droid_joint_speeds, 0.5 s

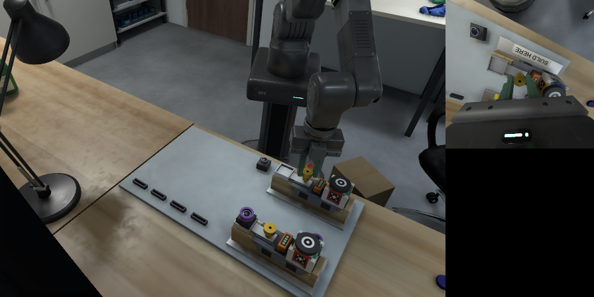R joints -16 49 81 0 51 -170, 595 91 864, 0 0 -100, -12 99 0, 26. Torso joints 453. Base. Camera 1187 1 1425, -74 -15 -66, -22 98 2

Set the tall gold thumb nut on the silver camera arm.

[0.00, 0.02, 0.01, 0.00, -0.03, 0.00, 0.80, 0.000, 0.000, 0.000, 0.000]
